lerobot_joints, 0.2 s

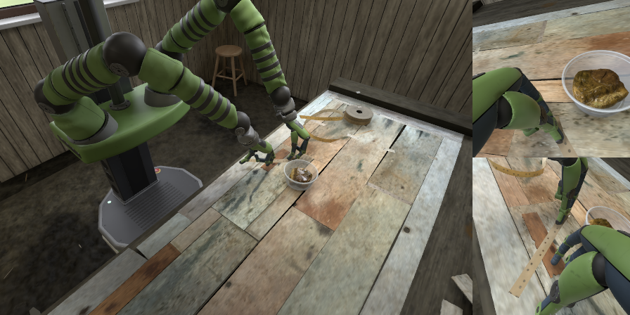R joints -25 64 7 88 -23 15 7, 582 186 29, -26 4 -97, 71 68 -16, 60, tips 15 -12 143, 15 93 144, 6 33 81. L joints -11 46 -31 107 -49 -10 69, 677 306 33, 1 -28 -96, -91 -39 10, 0, tips 16 -34 146, 15 -49 143, 7 -36 67. Torso joints 443. Camera 1037 -463 754, -49 57 -66, 76 65 0
{"right_j1.pos": -24.7, "right_j2.pos": 63.7, "right_j3.pos": 6.8, "right_j4.pos": 87.7, "right_j5.pos": -22.7, "right_j6.pos": 15.1, "right_j7.pos": 6.9, "right_grip.pos": 51, "right_thumb_x.pos": 15.3, "right_thumb_y.pos": -11.5, "right_thumb_z.pos": 142.6, "right_index_x.pos": 15.3, "right_index_y.pos": 93.5, "right_index_z.pos": 143.7, "right_middle_x.pos": 6.5, "right_middle_y.pos": 33.5, "right_middle_z.pos": 81.1, "left_j1.pos": -10.6, "left_j2.pos": 45.6, "left_j3.pos": -31.0, "left_j4.pos": 107.1, "left_j5.pos": -49.4, "left_j6.pos": -9.8, "left_j7.pos": 69.4, "left_grip.pos": 0, "left_thumb_x.pos": 15.6, "left_thumb_y.pos": -33.8, "left_thumb_z.pos": 146.1, "left_index_x.pos": 14.7, "left_index_y.pos": -49.1, "left_index_z.pos": 142.8, "left_middle_x.pos": 6.5, "left_middle_y.pos": -36.3, "left_middle_z.pos": 66.6, "t1.pos": 442.6}

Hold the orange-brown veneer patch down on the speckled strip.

{"right_j1.pos": -24.7, "right_j2.pos": 64.0, "right_j3.pos": 6.9, "right_j4.pos": 87.4, "right_j5.pos": -22.7, "right_j6.pos": 15.6, "right_j7.pos": 6.8, "right_grip.pos": 52, "right_thumb_x.pos": 15.4, "right_thumb_y.pos": -11.3, "right_thumb_z.pos": 142.1, "right_index_x.pos": 14.3, "right_index_y.pos": 95.5, "right_index_z.pos": 143.7, "right_middle_x.pos": 6.4, "right_middle_y.pos": 33.5, "right_middle_z.pos": 81.4, "left_j1.pos": -11.8, "left_j2.pos": 48.2, "left_j3.pos": -33.4, "left_j4.pos": 106.7, "left_j5.pos": -48.7, "left_j6.pos": -12.0, "left_j7.pos": 70.6, "left_grip.pos": 0, "left_thumb_x.pos": 16.2, "left_thumb_y.pos": -49.1, "left_thumb_z.pos": 144.4, "left_index_x.pos": 16.7, "left_index_y.pos": -36.1, "left_index_z.pos": 137.8, "left_middle_x.pos": 7.3, "left_middle_y.pos": -36.9, "left_middle_z.pos": 65.0, "t1.pos": 442.3}
